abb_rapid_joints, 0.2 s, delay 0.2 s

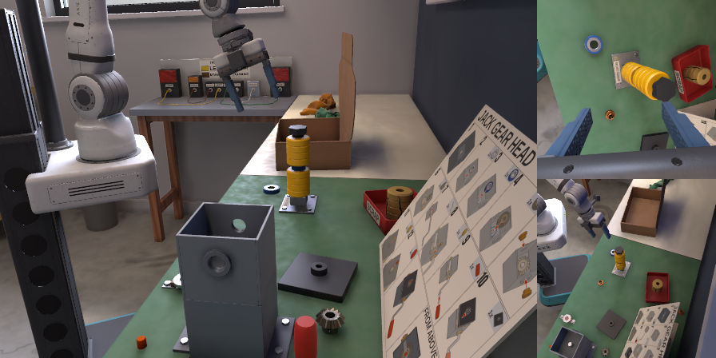R joints 39 0 128 0 32 85, 392 -268 250, 27 -22 -94, 79 -51 34, 80. Torso joints 487. Camera 67 -1211 421, 32 88 -34, 93 -36 -4
MoveAbsJ [38.8,-0.4,128.5,-0.4,31.7,84.6], vmax, fine, tool0;
g_MoveTo 79.8;
Set_torso [487.5];

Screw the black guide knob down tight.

Stop;
